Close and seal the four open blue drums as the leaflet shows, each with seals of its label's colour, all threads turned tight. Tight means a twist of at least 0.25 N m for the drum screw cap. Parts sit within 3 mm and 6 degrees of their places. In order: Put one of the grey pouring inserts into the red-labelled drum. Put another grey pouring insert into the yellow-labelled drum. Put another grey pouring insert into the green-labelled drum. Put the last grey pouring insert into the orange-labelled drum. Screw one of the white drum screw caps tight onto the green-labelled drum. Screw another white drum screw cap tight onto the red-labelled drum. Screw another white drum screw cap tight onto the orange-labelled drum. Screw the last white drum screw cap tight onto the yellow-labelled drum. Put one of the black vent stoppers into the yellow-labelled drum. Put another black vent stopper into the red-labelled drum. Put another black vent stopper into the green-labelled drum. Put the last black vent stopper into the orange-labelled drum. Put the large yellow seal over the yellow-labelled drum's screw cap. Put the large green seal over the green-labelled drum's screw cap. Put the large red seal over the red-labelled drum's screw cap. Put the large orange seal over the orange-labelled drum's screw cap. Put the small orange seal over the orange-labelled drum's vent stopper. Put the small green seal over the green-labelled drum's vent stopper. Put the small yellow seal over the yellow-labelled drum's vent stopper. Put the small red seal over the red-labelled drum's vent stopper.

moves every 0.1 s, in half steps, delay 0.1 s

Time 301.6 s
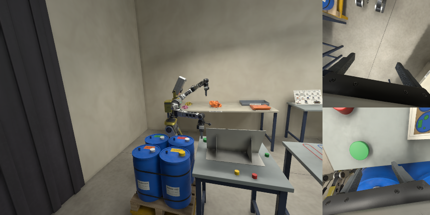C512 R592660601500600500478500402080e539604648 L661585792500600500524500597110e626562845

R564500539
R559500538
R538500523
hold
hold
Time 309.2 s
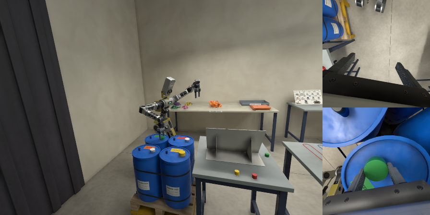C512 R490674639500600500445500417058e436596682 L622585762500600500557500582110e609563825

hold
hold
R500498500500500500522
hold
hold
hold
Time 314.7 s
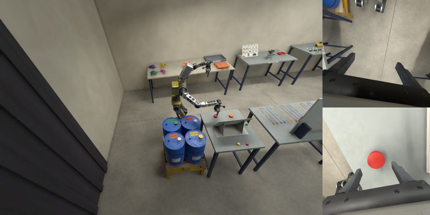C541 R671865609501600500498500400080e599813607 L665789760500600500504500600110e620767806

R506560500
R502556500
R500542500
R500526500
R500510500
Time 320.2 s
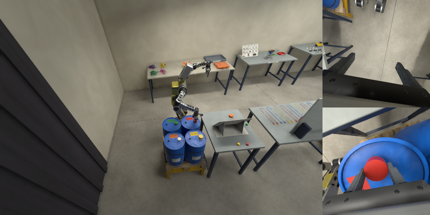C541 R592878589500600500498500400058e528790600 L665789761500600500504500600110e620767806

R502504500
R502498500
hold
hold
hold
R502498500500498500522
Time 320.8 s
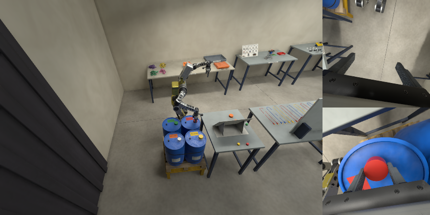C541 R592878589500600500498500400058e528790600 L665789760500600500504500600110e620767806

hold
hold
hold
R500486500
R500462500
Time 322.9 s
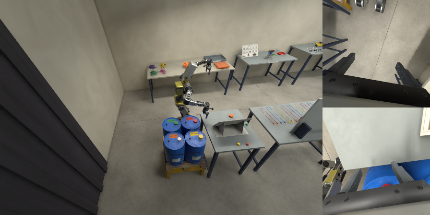C541 R640864604500600500520500402080e577789602 L675789786500600500483500599110e620766823

B549504575
B547503572
B544503567
B539502559
R498500500 B532502549
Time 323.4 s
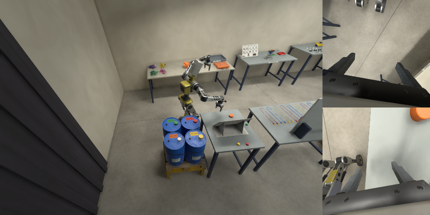C541 R694864635500600500545500411080e632789616 L679789821500600500457500590110e617766841

B524501537
R496500496 B515500523
B506500510
R496500496 L500498496
hold
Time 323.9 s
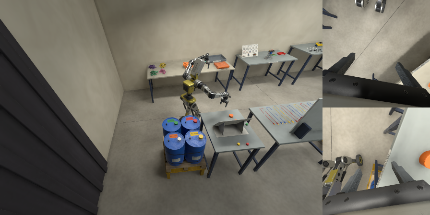C541 R711865650500600500554500416080e647789623 L678789834500600500449500586110e615766846

hold
hold
R502500500
hold
hold
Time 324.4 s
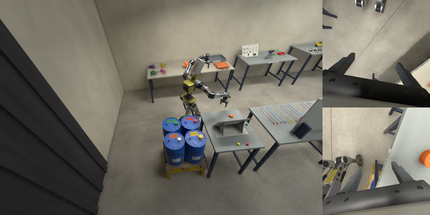C541 R710864650500600500554500416080e647789623 L678788833500600500449500586110e615766846

hold
R510500473
R522500442
R531500422
R535500414
R536500410e514516499
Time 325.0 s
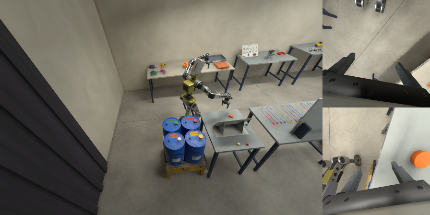C541 R715864637500600500554500416080e648789623 L678788833500600500449500586110e615766846

R536500410
R536500410
R534500412
R531500418
R528500430
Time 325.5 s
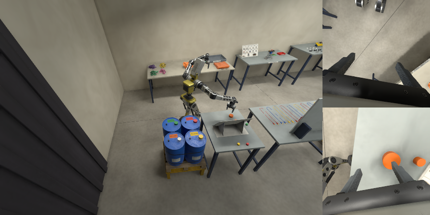C541 R725864613500600500554501416080e657794624 L678789833500600500449500586110e615766846

R517500459
hold
hold
hold
R500524500
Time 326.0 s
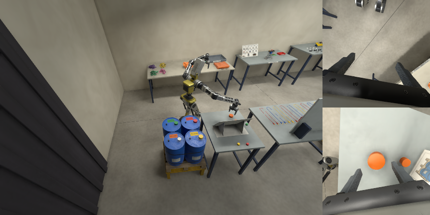C541 R728864606500600500554500416080e660795625 L678789833500600500449500586110e615766846

R500548498
R500558500
R502556500
R500542500
R500524500
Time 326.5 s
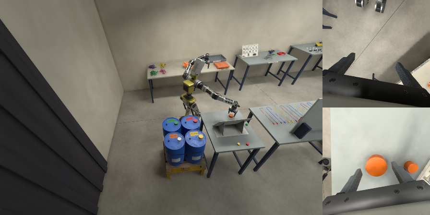C541 R728877606500600500554500416080e663797626 L678788833500600500449500586110e615766846

R500510500
hold
hold
hold
R500500500500500498465
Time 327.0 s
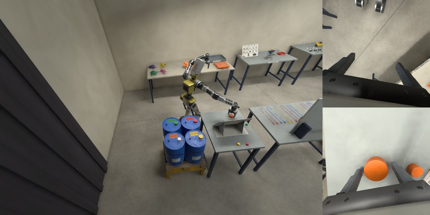C541 R728879606500600500554500416080e664797626 L678788833500600500449500586110e615766846

hold
hold
hold
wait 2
R500470500e488502495
R498442502
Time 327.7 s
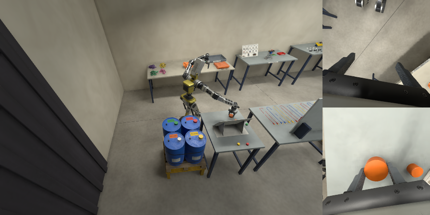C541 R728877606501600500554499416058e662797625 L678789833500600500449500586110e615766846

R483430515
R466438532
R451462549
R440488560
R440500560
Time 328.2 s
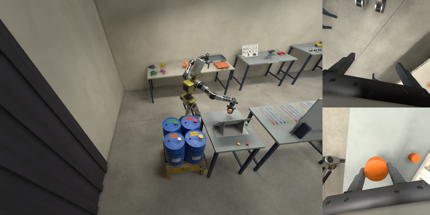C541 R718864615501600499554499416058e648790623 L678789833500600500449500586110e615766846

R447500551e452488497
R468500532e470498498
Re492496501
hold
hold
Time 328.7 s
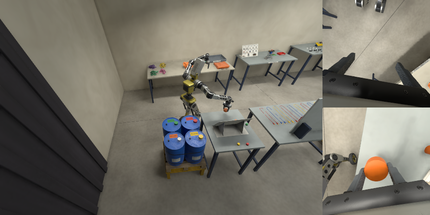C541 R711864622501600500554499416058e641788623 L678789833500600500449500586110e615766846

hold
B495500497
B488500493
B479500488
B471500482
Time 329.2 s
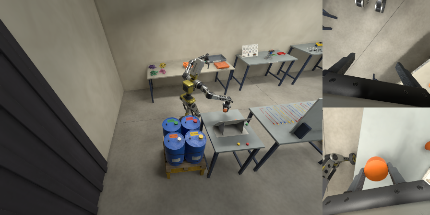C541 R705864618501600500552499415058e635788620 L676789829500600500450500587110e613766843

B463501477
R498500498 B456501473
B449502470
B443502466
R498500500 L500498498 B439502463
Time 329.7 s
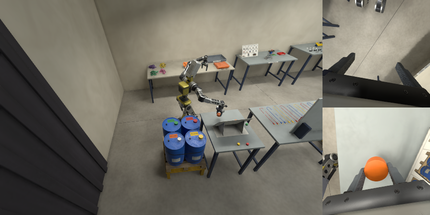C541 R670864596501600500543499410058e601788605 L663789809500600500460500592110e602766830

B435502461
B432503459
R498500500500502500500 B430503457
B430503457
B430503457
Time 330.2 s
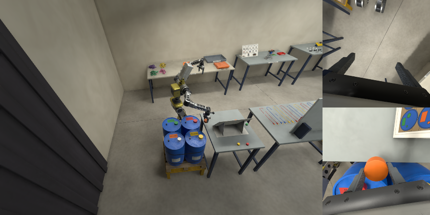C541 R620864572501600500529499404058e559788592 L643788784500600500473500596110e588766815

B431503458
R500498500 B433502460
B436502462
B441502464
B446502467
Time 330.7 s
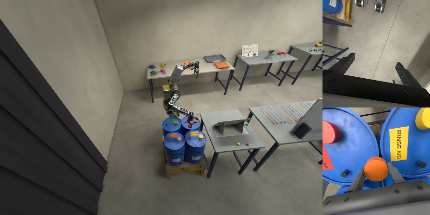C541 R557864554501600500513500401058e494788583 L615788759500600500489500599110e563766797

B452501471
B459501475
B467501479
R504500502 L502502502 B475500484
L502502504 B483500490
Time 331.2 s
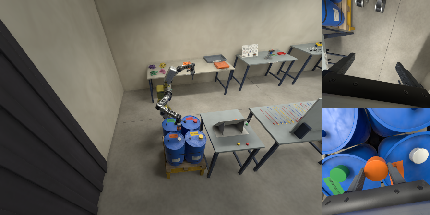C541 R523864549501600499504499400058e463788583 L599788748500600500498500600110e550766790

B491500495
hold
hold
hold
R500500500
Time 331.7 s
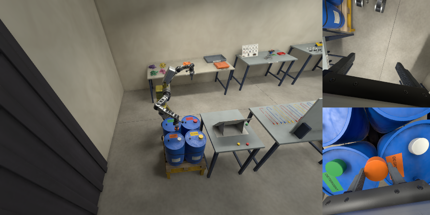C541 R520864548500600499503499400058e460788583 L597789747500600500499500600110e549766790

hold
hold
R502500496
R504500476
R509500449
R511500427
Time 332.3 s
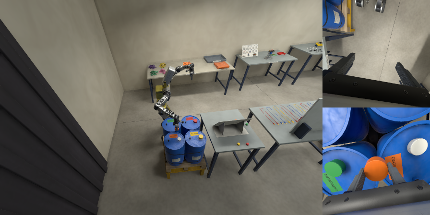C541 R520864545501600500503500400058e463789582 L597788747500600500499500600110e549766790

R515500413500500500500
R516500407
R516500407
R515506417
R512512431
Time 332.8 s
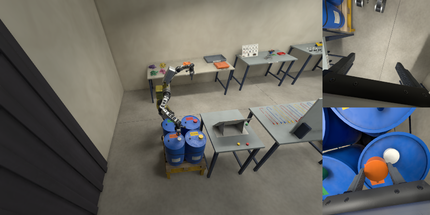C541 R524864521501600501503501400058e480796575 L597788747500600500499500600110e549766790

R507520455
R503526480
R499532492
R500534498
R500536500
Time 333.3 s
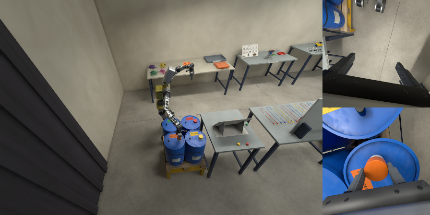C541 R525870513501600500503500400058e488800574 L597788747500600500499500600110e549766790

R500534500
R498528500
R500522500
R500512500
hold
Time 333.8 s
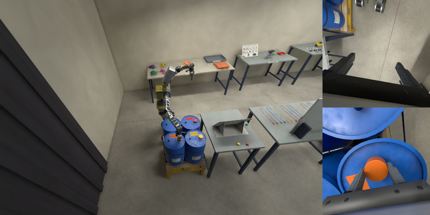C541 R525878513501600500503500400058e491802574 L597788747500600500499500600110e549766790

hold
R498504500
R498498500
hold
hold
hold
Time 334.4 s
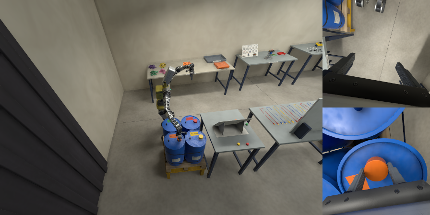C541 R525878513501600500503500400058e491802574 L597788747500600500499500600110e549766790

R498498500500500502522
hold
hold
R502498502
R502484502
R502456502500500498500
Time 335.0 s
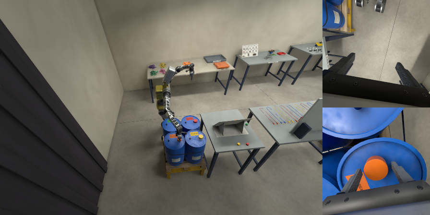C541 R525877513500600500503500400080e491802574 L597788747500600500499500600110e549766790

R503440514502492498471
R503442540502480498500e442478508
R504460564500472500500e433476510
R503482580500468500500e433478514
R506498590500468500500
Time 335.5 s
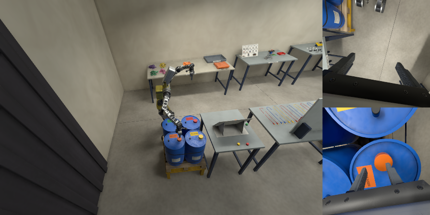C541 R526864523501600500519500402051e476795576 L597788747500600500499500600110e549766790

R506502592500468500500
R506502592502468502500
R504502590502466502500
R503502586502468500500
R505500580502472500500e475494512
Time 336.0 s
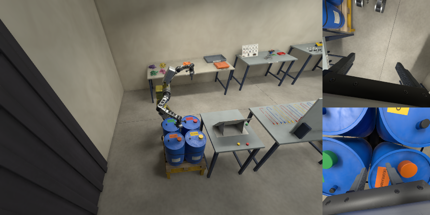C541 R527864545500600499545499411051e466791580 L597788747500600500499500600110e549766790

R504500560502480500500
R502502528502490500500
R500502506
hold
hold
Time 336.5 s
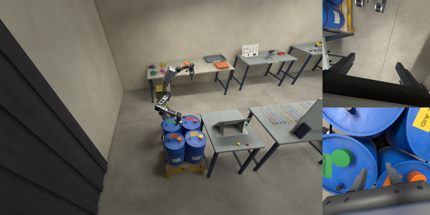C541 R528864557501600500558500418051e463790581 L597788747500600500499500600110e549766790

hold
hold
R502500500
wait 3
B502500501
B507500503
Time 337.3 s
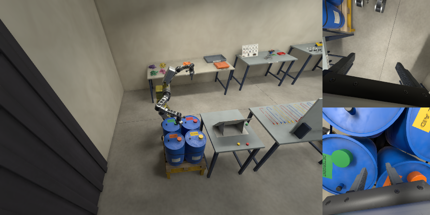C541 R528864557501600500558500418051e463790581 L597788747500600500499500600110e549766790

B515500506
B523500508
B530500511
B536501514
B543501517
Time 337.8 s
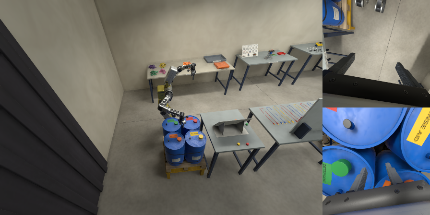C541 R544864559501600500560500420051e481790581 L607788751500600500496500600110e559766793

B549501520
R504502500 B555501522
B559501523
B563501525
L500500502 B567502526
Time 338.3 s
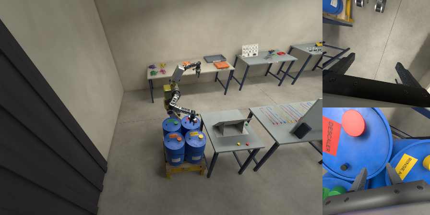C541 R584865566501600500566500425051e521790583 L631788762500600500488500599110e581766800

B570502527
B571502528
B572502529
B572502529
B571502528
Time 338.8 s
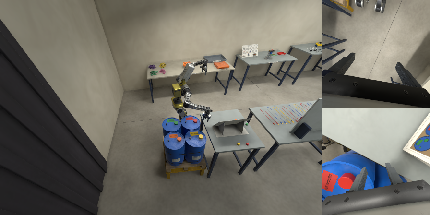C541 R636865580500600501574500432051e572790591 L662788780500600500478500597110e609766813

B569502527
B567501526
B564501525
B560501524
B556502522
